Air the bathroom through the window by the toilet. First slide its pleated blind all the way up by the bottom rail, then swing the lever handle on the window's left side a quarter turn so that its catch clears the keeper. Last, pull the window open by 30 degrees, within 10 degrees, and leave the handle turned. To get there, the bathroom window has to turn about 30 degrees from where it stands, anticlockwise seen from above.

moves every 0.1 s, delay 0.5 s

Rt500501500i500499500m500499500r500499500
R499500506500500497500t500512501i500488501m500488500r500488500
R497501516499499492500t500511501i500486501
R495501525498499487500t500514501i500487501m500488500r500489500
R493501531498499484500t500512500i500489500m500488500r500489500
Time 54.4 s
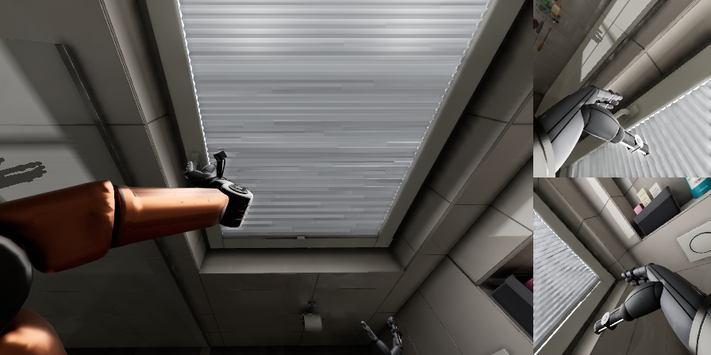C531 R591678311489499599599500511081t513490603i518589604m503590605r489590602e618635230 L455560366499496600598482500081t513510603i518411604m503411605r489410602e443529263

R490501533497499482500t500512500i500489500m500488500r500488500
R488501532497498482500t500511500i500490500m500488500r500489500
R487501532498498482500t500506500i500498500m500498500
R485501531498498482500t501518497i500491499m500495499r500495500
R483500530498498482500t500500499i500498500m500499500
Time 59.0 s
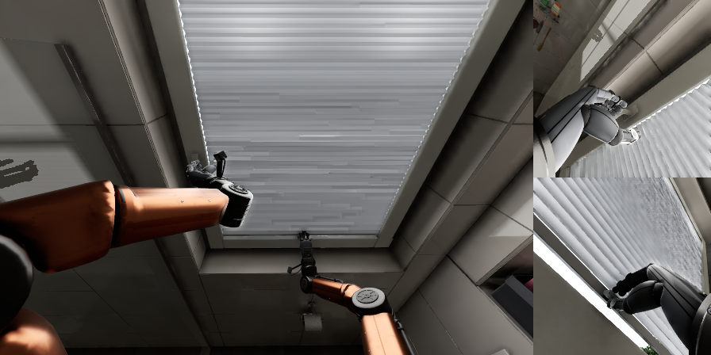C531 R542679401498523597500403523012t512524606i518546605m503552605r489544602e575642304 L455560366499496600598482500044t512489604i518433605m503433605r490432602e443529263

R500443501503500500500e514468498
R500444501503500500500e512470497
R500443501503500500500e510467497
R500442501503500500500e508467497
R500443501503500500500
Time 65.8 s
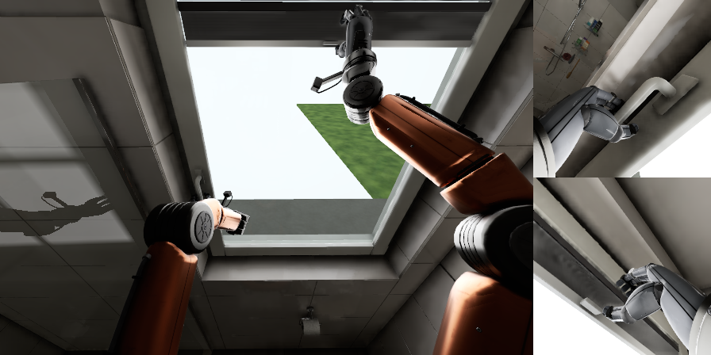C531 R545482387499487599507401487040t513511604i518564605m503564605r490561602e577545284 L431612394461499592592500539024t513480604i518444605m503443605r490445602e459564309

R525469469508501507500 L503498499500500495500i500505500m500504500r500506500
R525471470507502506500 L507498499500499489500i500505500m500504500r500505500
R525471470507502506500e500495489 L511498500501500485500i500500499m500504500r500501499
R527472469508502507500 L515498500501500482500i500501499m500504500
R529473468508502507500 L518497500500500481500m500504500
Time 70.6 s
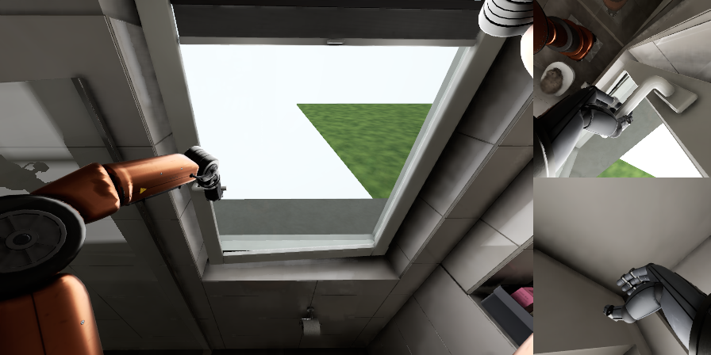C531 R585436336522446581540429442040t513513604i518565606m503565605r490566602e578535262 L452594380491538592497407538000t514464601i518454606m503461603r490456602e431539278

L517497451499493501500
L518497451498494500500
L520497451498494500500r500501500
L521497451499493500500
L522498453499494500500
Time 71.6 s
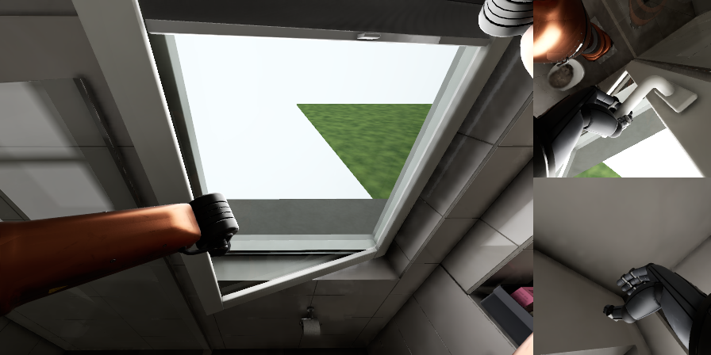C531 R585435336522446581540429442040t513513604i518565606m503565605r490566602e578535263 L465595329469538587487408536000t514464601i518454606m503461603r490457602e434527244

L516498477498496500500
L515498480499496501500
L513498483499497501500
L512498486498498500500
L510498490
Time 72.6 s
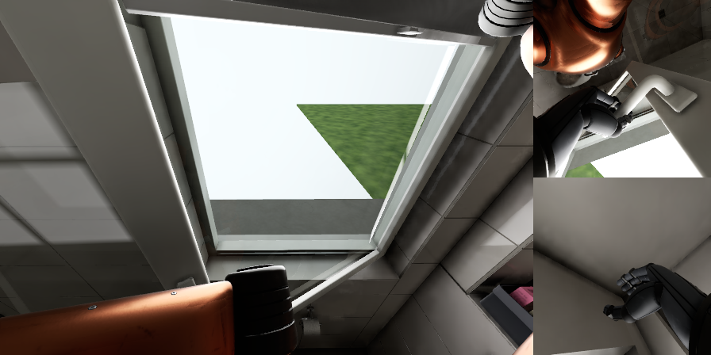C531 R585435336522446581540429442040t513513604i518565606m503565605r490566602e578535263 L480595297456540581480408534000t515463601i518454606m503461603r490457602e436527239

L501501503t500482491i498523489m500502499
Lt500494498i499508498m500501500r500501500
Lt500501500i500499500m500499500r500499500
L502500502t500503500i500497500m500496500r500496500
Lt500504500i500496499m500494500r500496500
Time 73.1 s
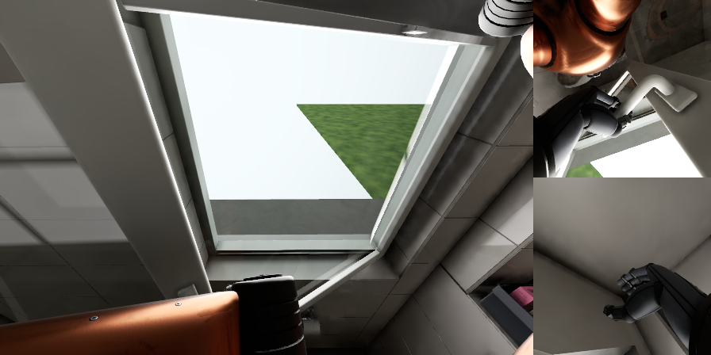C531 R585435336522446581540429442040t513513604i518565606m503565605r490566602e578535263 L481595295455539580480408534000t515463601i518454606m504461603r490457602e436527240

L501500500t498520502i500483498m500480501r500483500
L502498495t498532503i500475498m500472502r500472500
L504496489t498526503i500476499m500476502r500476500
L507493483i500486500m500483501
L510490479i500495500m499490500r500492499
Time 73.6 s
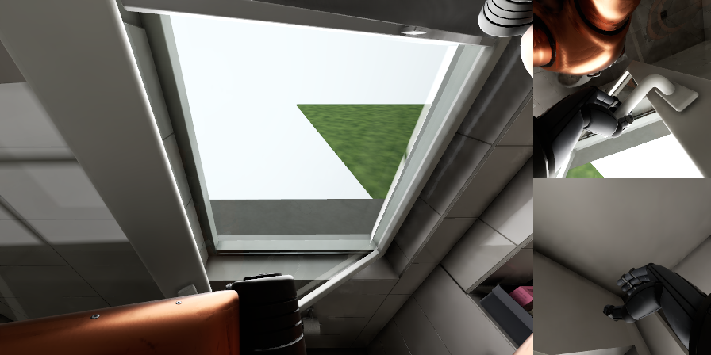C531 R585435336523446581540429442040t513513604i518565606m503565605r490566602e578535263 L482595296456540581480408534000t515466601i518451607m504459603r490455602e436527240

L514487475t500502500
L517485472499500500500r500497500
L518484471497499499500m500499500
L518483471495499498500
L517483474494499498500
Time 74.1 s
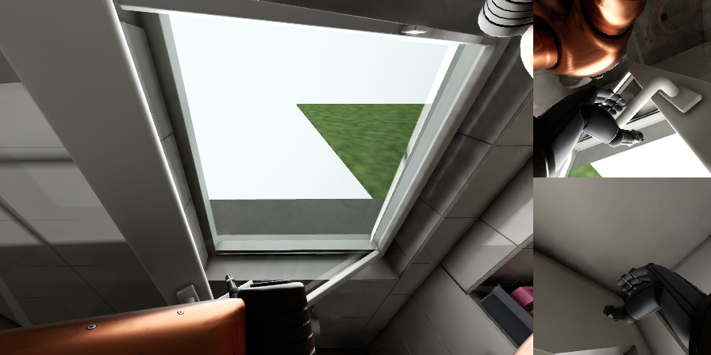C531 R585435336523446581540429442040t513513604i518565606m503565605r490566602e578535263 L484593291455540580480408535055t513495605i518425605m504430605r490428602e436527239

L515485479494499498500
L512488486495499498500
L509491491495499498500
L505495495
hold
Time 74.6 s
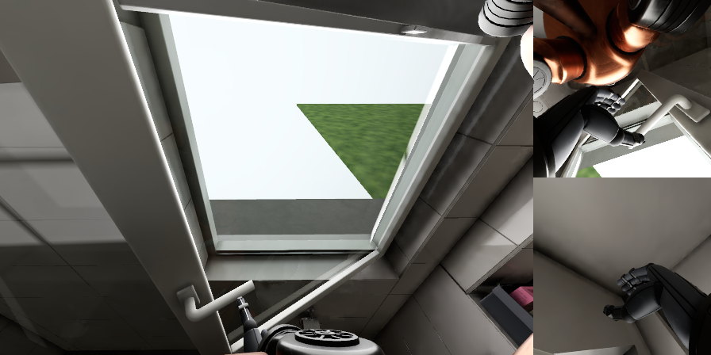C531 R585436336523446581540429442040t513513604i518565606m503565605r490566602e577535263 L494585275456545578478410539060t513497605i518424605m503424605r490424602e439526242

hold
hold
hold
hold
hold
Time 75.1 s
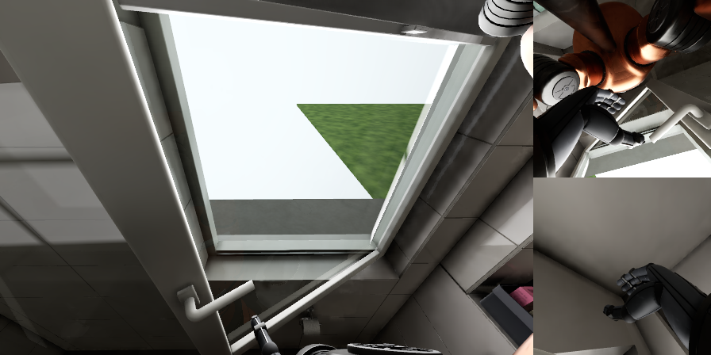C531 R585436336523446581540429442040t513513604i518565606m503565605r490566602e577535263 L499580269456552573475414545060t513497605i518424605m503424605r490424602e441526245

L499500501
hold
hold
L500500499
hold
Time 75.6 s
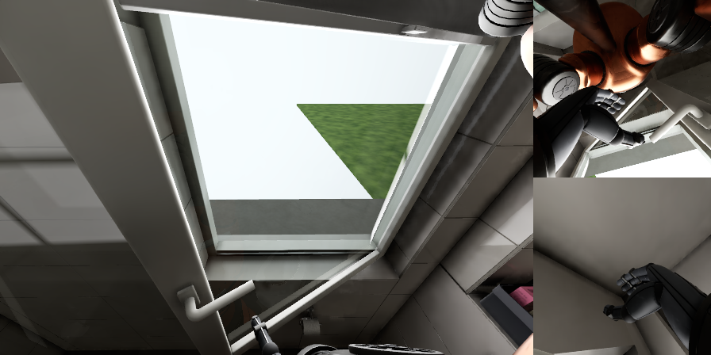C531 R585435336523446581540429442040t513513604i518565606m503565605r490566602e578535263 L499580269456552573475414545060t513497605i518424605m503424605r490424602e441526245

hold
hold
L500500500
hold
hold
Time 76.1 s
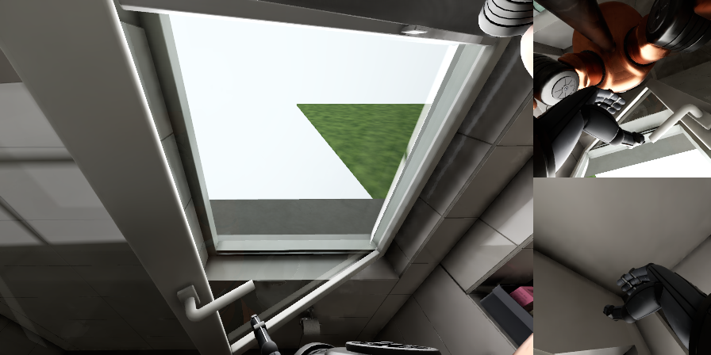C531 R585435336523446581540429442040t513513604i518565606m503565605r490566602e578535263 L499580269456552573475414545060t513497605i518424605m503424605r490424602e441526245

hold
hold
hold
hold
hold
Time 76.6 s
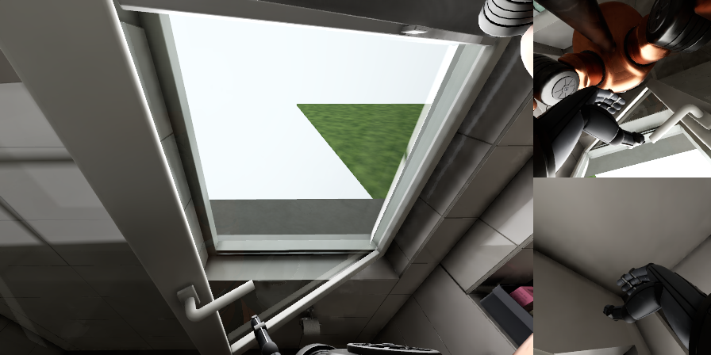C531 R585435336523446581540429442040t513513604i518565606m503565605r490566602e578535263 L499580269456552573475414545060t513497605i518424605m503424605r490424602e441526245

hold
hold
hold
hold
hold
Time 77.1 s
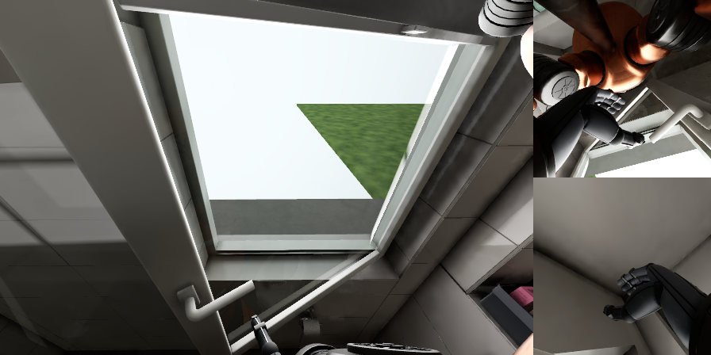C531 R585435336523446581540429442040t513513604i518565606m503565605r490566602e578535263 L499580269456552573475414545060t513497605i518424605m503424605r490424602e441526245

hold
hold
hold
hold
hold
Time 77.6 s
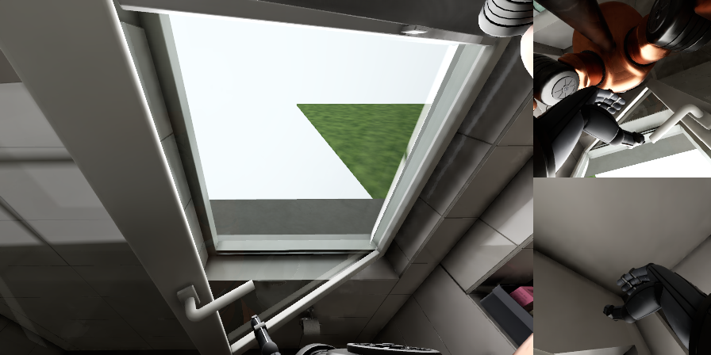C531 R585435336523446581540429442040t513513604i518565606m503565605r490566602e578535263 L499580269456552573475414545060t513497605i518424605m503424605r490424602e441526245

done
